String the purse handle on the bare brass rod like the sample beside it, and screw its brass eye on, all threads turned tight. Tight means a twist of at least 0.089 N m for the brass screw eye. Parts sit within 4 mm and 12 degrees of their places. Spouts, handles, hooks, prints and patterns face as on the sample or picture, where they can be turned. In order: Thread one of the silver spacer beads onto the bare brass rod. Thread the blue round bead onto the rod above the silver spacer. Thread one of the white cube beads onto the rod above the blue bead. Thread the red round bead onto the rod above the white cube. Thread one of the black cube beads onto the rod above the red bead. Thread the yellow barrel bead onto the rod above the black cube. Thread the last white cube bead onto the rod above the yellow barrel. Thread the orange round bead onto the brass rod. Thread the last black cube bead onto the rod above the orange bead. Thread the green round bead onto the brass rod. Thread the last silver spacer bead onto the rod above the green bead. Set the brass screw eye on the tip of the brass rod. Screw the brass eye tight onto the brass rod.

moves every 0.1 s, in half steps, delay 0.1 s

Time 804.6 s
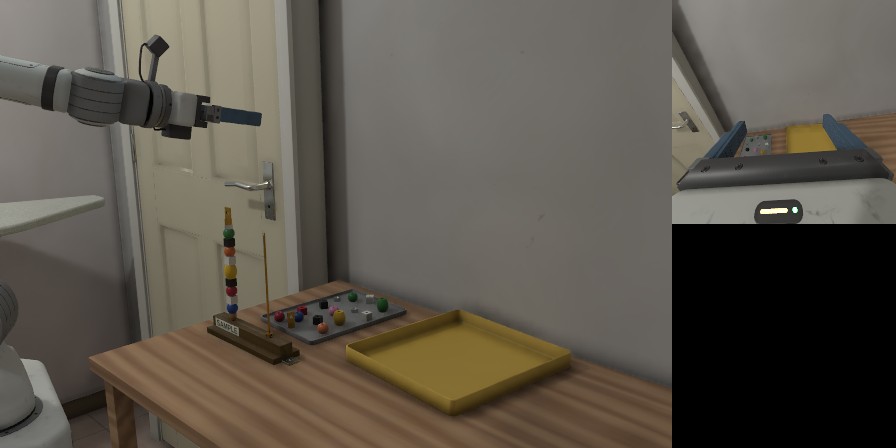C515 R461532556579520558559500419110e323507510

hold
R500494500
R500482500e500482500
R500466500e500464500
R500452500e500454500
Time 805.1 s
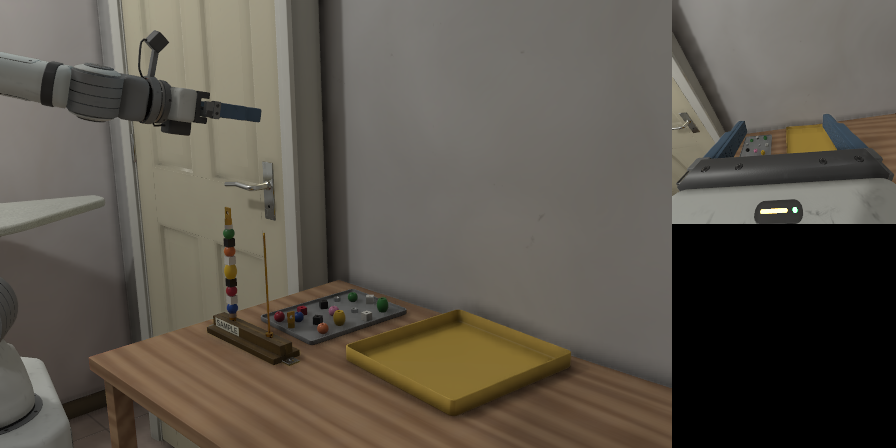C515 R461530556579520558559500419110e323506510

R500446500e500456500
R500446500e498456499
R500454500e500456500
R500458500e500456500
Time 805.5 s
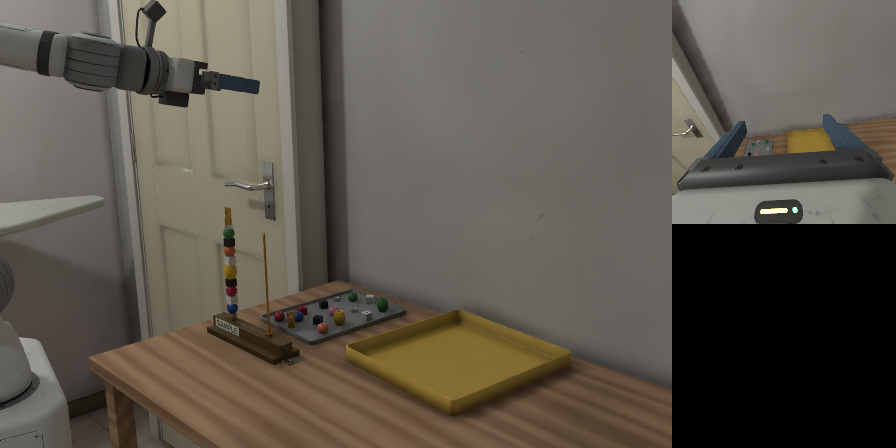C515 R461518556579520558559500419110e323494510

R500462500e502456501
R500472500e502458501
hold
hold
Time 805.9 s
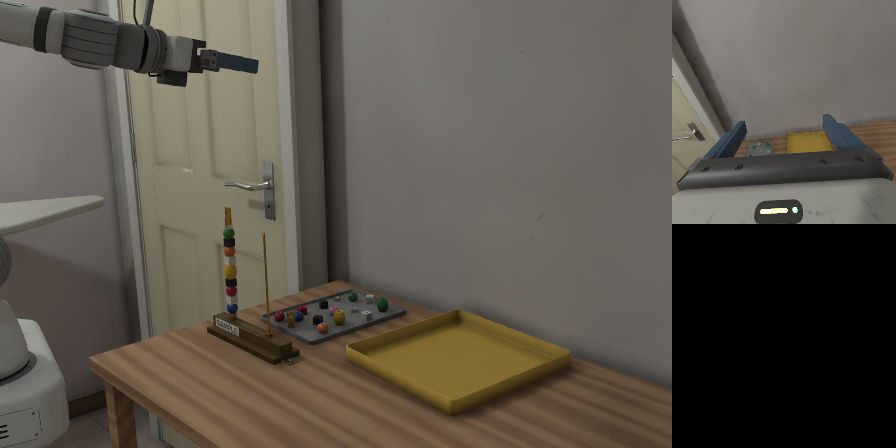C515 R461512556579520558559500419110e323486510

hold
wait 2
B500500498
B499500489
B498500473
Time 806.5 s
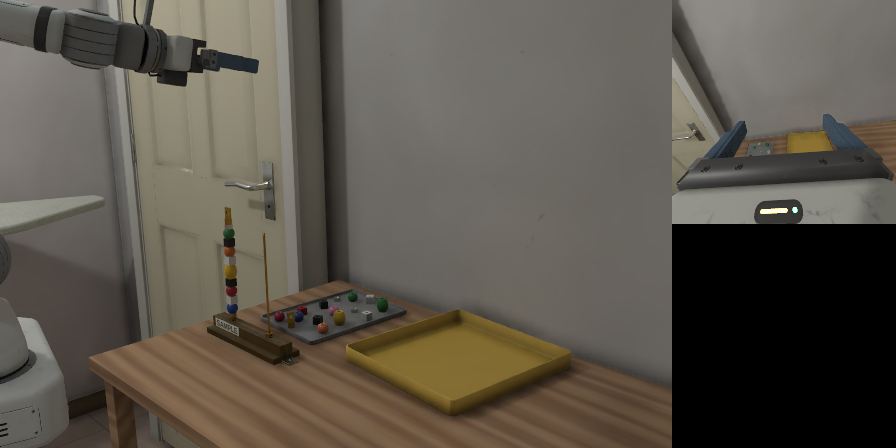C515 R461513556579520558559500419110e323487510

R501500498 B497500453
R502500497 B496500434
B494501419
B493501408
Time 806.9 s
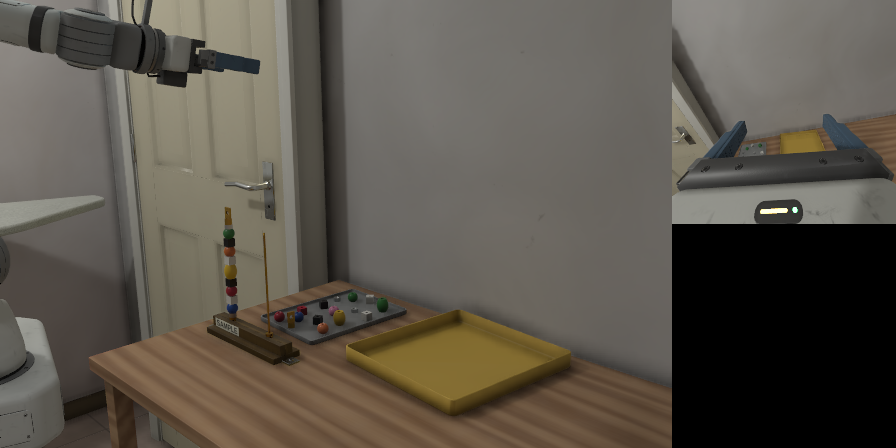C515 R463513547583520551553500415110e323487512

R498498499 B494501401
B495501401
B493504408
B494504421
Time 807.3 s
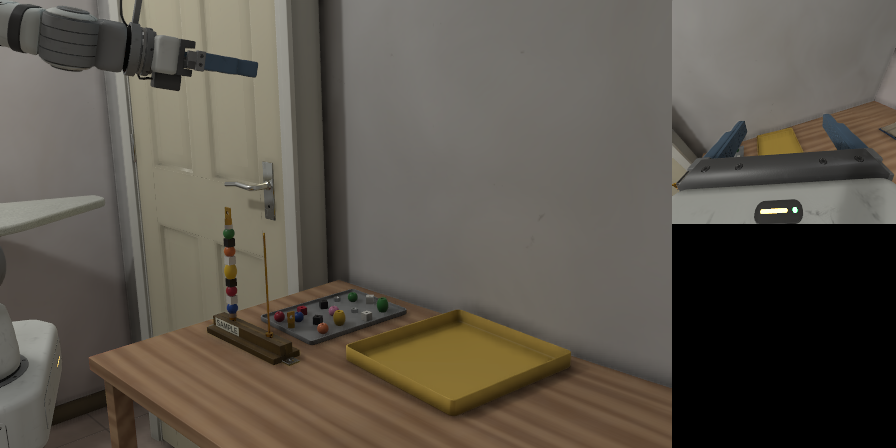C515 R467513519592520533533500406110e321487516

R495498503 B498502440
B500503461
R499500504 B503505479
R495498507 B512504488
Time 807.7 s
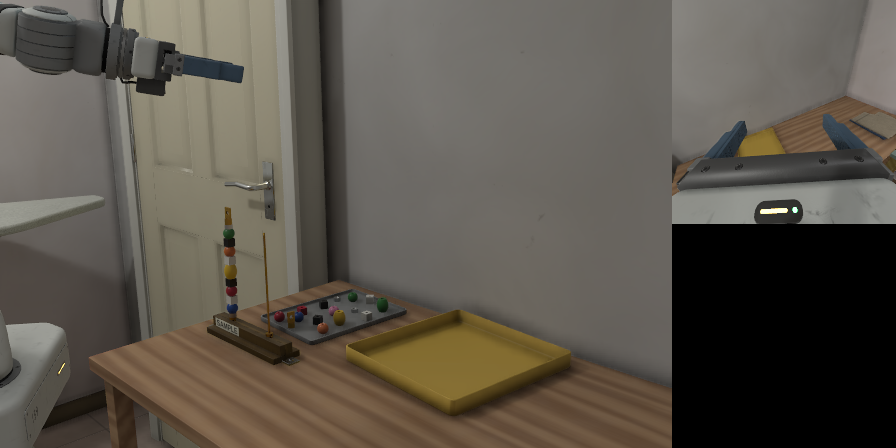C515 R466513505595520522522500403110e322487518

R504502501 B522504490
B532504490
B539503488
B545502486
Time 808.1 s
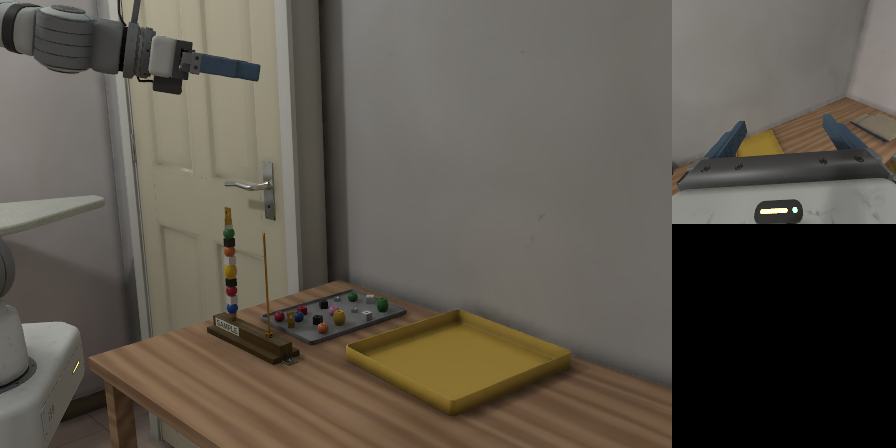C515 R475512508595520522523500403110e333487519

B550502485
B553501485
B554500485
B553500485
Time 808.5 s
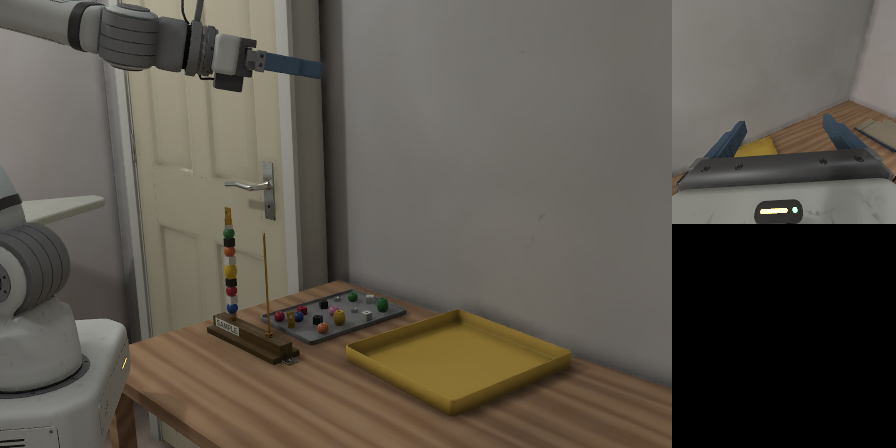C515 R496513509595520522523500403110e354487521

B549499485
B543499485
B536499485
B527498484
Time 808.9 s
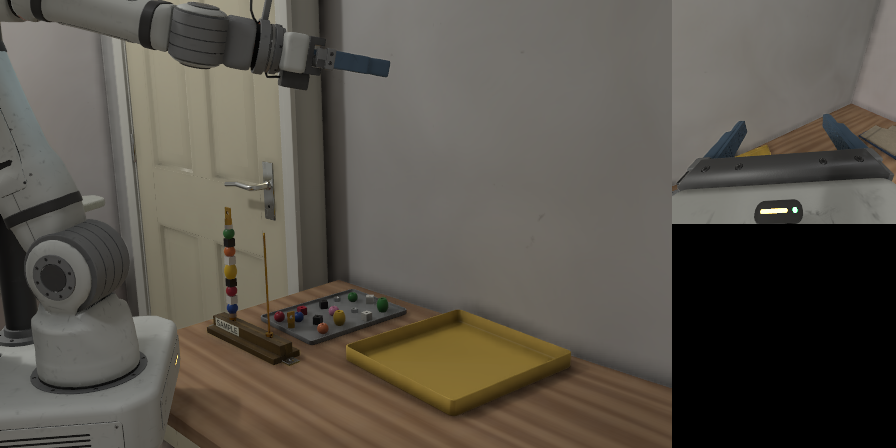C515 R514513511595520522523500403110e369487522

B517498484
R496498499 B507498488
B502498501
B502497520
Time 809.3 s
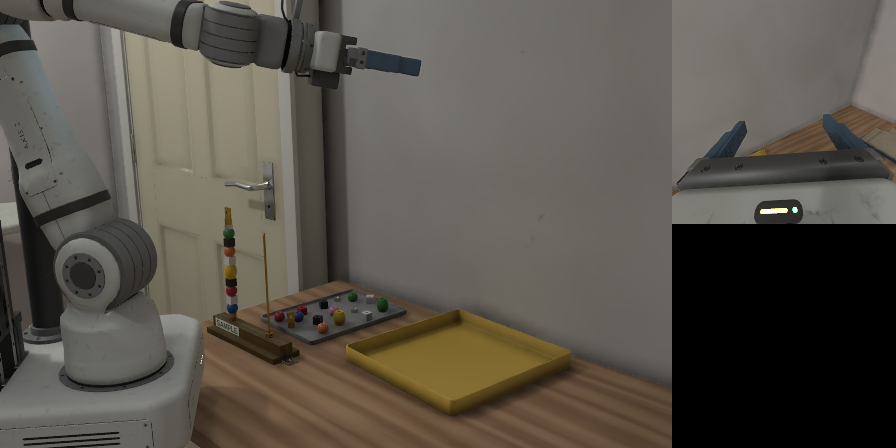C515 R522513510596520521522500402110e377487523

B504497542
R504502503 B505497565
R499500504 B506497583
B507498595
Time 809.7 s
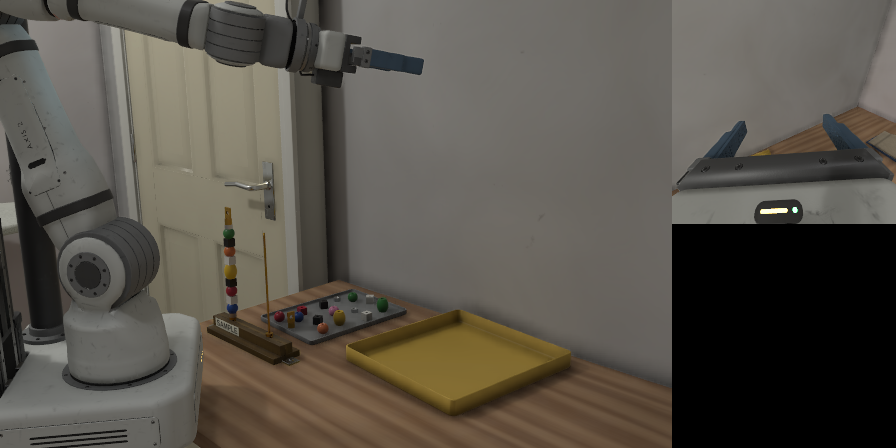C515 R523513518594520527527500404110e378487522

B508498601
B507495600
R497498497 B507496595
B506496584
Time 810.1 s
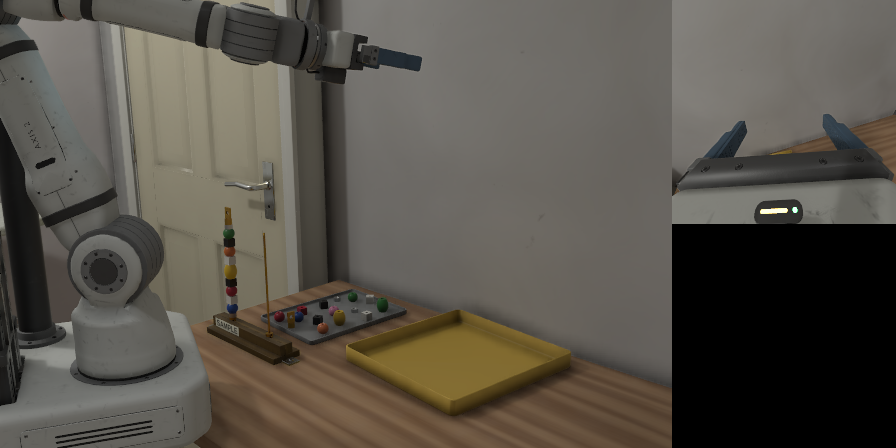C515 R522512541588520543544500410110e378487518

R504502506 B503494566
B501494545
R499498495
R504502505
